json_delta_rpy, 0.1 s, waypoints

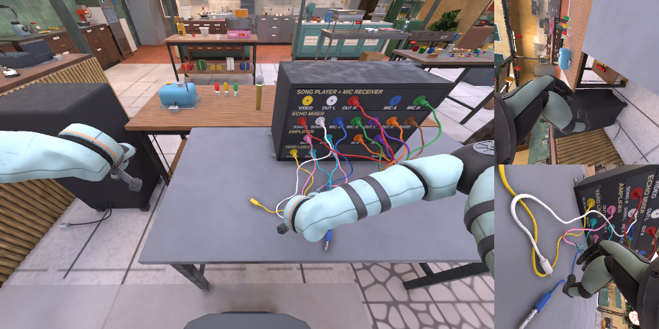R 423 -221 59, -5 -54 -84, 98 -18 6, 14, tips 15 21 90, 14 58 91, 5 36 62. L 477 332 197, 6 53 -85, -100 4 -5, 14, tips 15 -21 91, 14 -58 92, 5 -36 62. Base. Head 0 35. Camera 177 1 520, 70 0 -71, 0 -100 0

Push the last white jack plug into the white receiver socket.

{"right": {"position": {"x": -1.9, "y": 10.8, "z": -15.4}, "rotation": {"roll": 0.5, "pitch": 0.2, "yaw": 0.0}, "grip": 0.18, "thumb": {"thumb_x": 0.5, "thumb_y": -0.9, "thumb_z": 0.4}, "index": {"index_x": 0.1, "index_y": 0.0, "index_z": 0.3}, "middle": {"middle_x": 0.0, "middle_y": 0.1, "middle_z": -1.0}}, "left": {"position": {"x": -0.3, "y": -0.1, "z": 0.1}, "rotation": {"roll": 0.0, "pitch": 0.0, "yaw": -0.4}, "grip": 0.18, "thumb": {"thumb_x": 0.9, "thumb_y": 0.1, "thumb_z": 0.0}, "index": {"index_x": 0.1, "index_y": -0.4, "index_z": 0.2}, "middle": {"middle_x": 0.0, "middle_y": -0.2, "middle_z": -0.2}}, "base": {"forward": -0.1, "left": 0.8, "turn_left": 0.0}, "head": {"pan": -0.9, "tilt": -0.5}}
